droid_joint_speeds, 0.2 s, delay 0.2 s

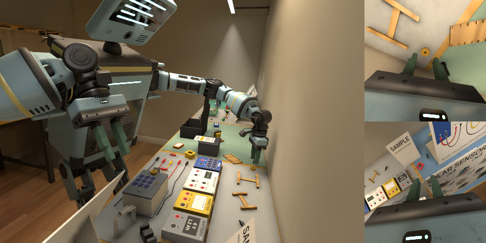R joints 90 63 -49 135 -113 100 63, 450 -292 312, 56 -4 -83, -5 -100 1, 27. L joints 103 46 -104 64 -86 71 -129, 579 411 61, 0 0 -100, -55 84 0, 40. Torso joints 462. Base. Camera 780 -551 505, -53 80 -29, 83 56 5

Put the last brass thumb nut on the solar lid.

[0.00, 0.01, 0.00, 0.01, 0.00, 0.00, 0.00, 0.76, -0.18, -0.08, 0.01, -0.15, -0.02, -0.16, -0.10, 0.63, 0.000, 0.000, 0.000, 0.00]
